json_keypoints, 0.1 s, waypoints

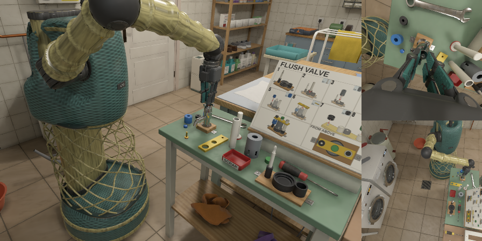R 614 58 160, 0 0 -100, 96 -28 0, 17. Camera 880 -894 587, -33 81 -48, 92 40 3
{"arm": {"points": [614.3, 58.3, 279.9, 596.4, 63.5, 159.9, 632.0, 53.1, 159.9]}}

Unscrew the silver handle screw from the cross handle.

{"arm": {"points": [609.9, 61.5, 279.8, 596.3, 74.1, 159.8, 623.4, 48.8, 159.8]}}
